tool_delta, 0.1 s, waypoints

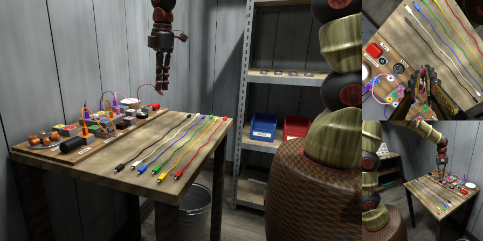R -74 147 864, -6 100 2, 46 5 -88, 11. Base. Camera 310, 0 31 95, 100 0 0

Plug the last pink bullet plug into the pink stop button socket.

R447519490501481509489 B500500500
